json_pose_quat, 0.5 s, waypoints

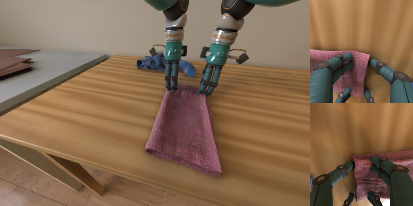R 568 -65 21, -7 9 -99, -100 0 7, 38, tips 0 -28 146, 12 27 147, -12 27 147. L 574 46 20, -9 -9 -99, 100 -1 -9, 38, tips 0 28 146, 12 -27 147, -12 -27 146. Base. Head 14 39. Camera 190 21 230, 75 19 -63, 25 -97 0
{"right": {"position": [0.568, -0.065, 0.021], "rotation": [0.004, -0.706, 0.706, 0.057], "gripper": 0.038, "thumb": [0.000, -0.028, 0.146], "index": [0.012, 0.027, 0.147], "middle": [-0.012, 0.027, 0.147]}, "left": {"position": [0.574, 0.046, 0.020], "rotation": [0.001, -0.708, -0.704, 0.062], "gripper": 0.038, "thumb": [0.000, 0.028, 0.146], "index": [0.012, -0.027, 0.147], "middle": [-0.012, -0.027, 0.146]}, "base": [0.000, 0.000, 0.000], "head": [0.249, 0.681]}

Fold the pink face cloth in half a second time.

{"right": {"position": [0.564, -0.065, 0.019], "rotation": [-0.001, -0.705, 0.706, 0.064], "gripper": 0.018, "thumb": [0.000, -0.017, 0.146], "index": [0.012, 0.017, 0.146], "middle": [-0.012, 0.018, 0.146]}, "left": {"position": [0.570, 0.046, 0.019], "rotation": [0.009, -0.707, -0.704, 0.068], "gripper": 0.020, "thumb": [0.000, 0.018, 0.146], "index": [0.012, -0.018, 0.147], "middle": [-0.012, -0.018, 0.147]}, "head": [0.233, 0.667]}
